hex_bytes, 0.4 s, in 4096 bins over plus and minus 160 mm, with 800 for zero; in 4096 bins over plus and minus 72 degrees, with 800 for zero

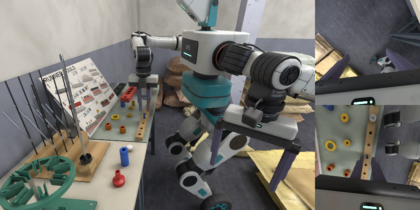R -60 372 717, 0 100 0, 100 0 -9, 26. L 216 334 301, 0 100 0, -83 0 56, 128. Base. Camera 450, 0 44 90, 100 -1 0

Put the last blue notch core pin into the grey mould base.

7FF7FC831800800800CB4800800800800800800000800800800
